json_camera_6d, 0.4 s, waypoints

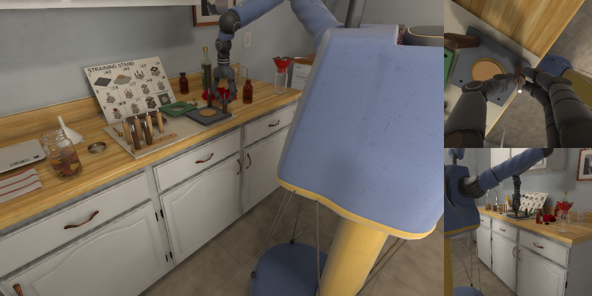R 12 -246 1200, 2 85 52, 94 16 -30, 11, tips 0 -18 176, 15 16 178, -15 16 177. Base. Camera 1426, -2 -85 -52
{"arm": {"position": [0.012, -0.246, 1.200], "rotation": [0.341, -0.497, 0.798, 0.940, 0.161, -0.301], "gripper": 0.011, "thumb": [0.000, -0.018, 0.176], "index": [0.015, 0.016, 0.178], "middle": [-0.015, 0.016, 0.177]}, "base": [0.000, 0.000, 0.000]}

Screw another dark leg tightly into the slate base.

{"arm": {"position": [0.014, -0.247, 1.200], "rotation": [0.904, -0.237, 0.357, 0.428, 0.464, -0.775], "gripper": 0.000, "thumb": [0.000, 0.010, 0.162], "index": [0.015, -0.006, 0.168], "middle": [-0.015, -0.005, 0.168]}, "base": [0.000, 0.000, 0.000]}
